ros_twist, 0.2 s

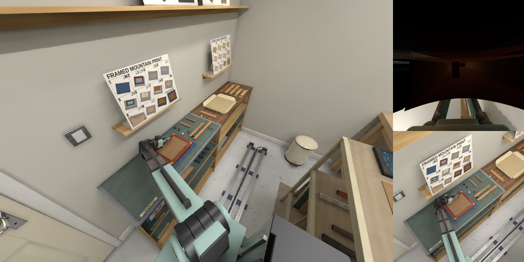R 627 -424 56, 0 -91 -40, 100 0 0, 10. Base. Head -56 42. Camera 1 100 841, 41 -62 -67, -83 -55 0

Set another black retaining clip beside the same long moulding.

twist: {linear: {x: 0.000, y: 0.000, z: 0.000}, angular: {x: 0.00, y: 0.00, z: 0.00}}
gripper: {position: 0.024}
cmd_vel: {linear: {x: 0.000, y: 0.000}, angular: {z: 0.00}}
head: {pan: 0.00, tilt: 0.00}
